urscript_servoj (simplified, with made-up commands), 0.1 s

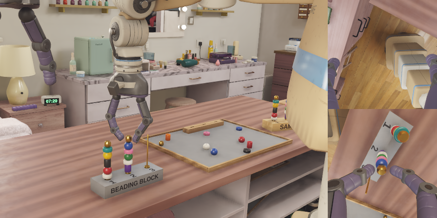R joints 91 -7 -109 46 -77 14 145, 468 -92 124, 0 0 -100, 100 -1 0, 22, tips 0 -20 146, 0 19 147. L joints 125 23 -122 78 -81 34 -131, 454 282 307, 0 0 -100, 0 -100 0, 126, tips 0 75 146, 0 -74 147. Torso joints 626. Base. Camera 95 687 410, 34 -91 -25, -93 -36 4
right: servoj([1.5959, -0.1287, -1.9055, 0.7967, -1.3430, 0.2473, 2.5325])
right: rq_move(211)
right: set_thumb([0.000, -0.020, 0.146])
right: set_index([0.000, 0.019, 0.147])
left: servoj([2.1753, 0.4064, -2.1313, 1.3605, -1.4060, 0.5923, -2.2946])
left: rq_move(0)
left: set_thumb([0.000, 0.075, 0.146])
left: set_index([0.000, -0.074, 0.147])
set_torso([0.626])
set_base([0.000, 0.000, 0.0000])

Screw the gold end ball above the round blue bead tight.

right: servoj([1.6110, -0.1138, -1.9615, 0.8597, -1.2842, 0.2782, 2.2692])
right: rq_move(210)
left: servoj([2.1645, 0.4120, -2.1287, 1.3702, -1.3969, 0.5802, -2.2848])
set_torso([0.632])
